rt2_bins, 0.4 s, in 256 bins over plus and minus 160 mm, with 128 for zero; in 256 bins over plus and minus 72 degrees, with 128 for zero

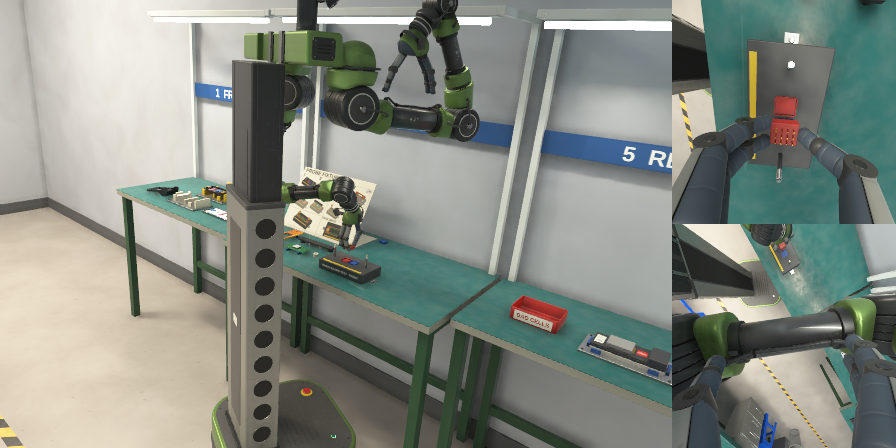R 266 -213 1504, 0 0 -100, 100 0 0, 126, tips 0 -75 146, 12 74 147, -12 74 147. L 284 100 908, -1 0 -100, 91 42 -1, 26, tips 0 22 145, 12 -21 146, -12 -21 146. Base. Camera -536 -1426 1572, 42 85 -32, 90 -42 6

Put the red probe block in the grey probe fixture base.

0 128 128 128 128 128 128 0 128 128 128 128 128 128 128 128 128 127 128 110 128 128 128 231 128 128 128 128 128 128 128 128 128 128 128 128
